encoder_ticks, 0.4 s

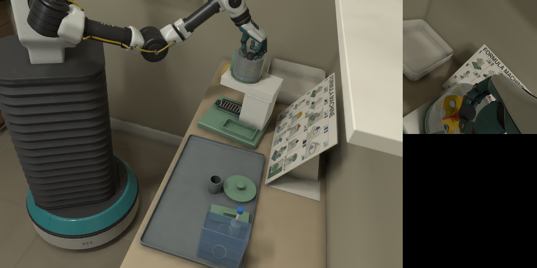R joints 66 -8 65 -19 -93 19, 689 -194 1059, 0 0 -100, 94 -33 0, 22, tips 15 28 124, 24 64 126, 6 65 126, -9 41 58, -21 40 53. Torso joints 319. Base. Camera 158 -1181 1633, 27 69 -67, 96 -27 11
2797,1954,2786,1836,993,2259,22,15,28,124,24,64,126,6,65,126,-9,41,58,-21,40,53,319,0,0,2048

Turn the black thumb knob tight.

2879,1908,2559,1614,952,2681,7,18,44,120,22,55,123,6,55,122,-10,42,56,-21,41,52,319,0,0,2048
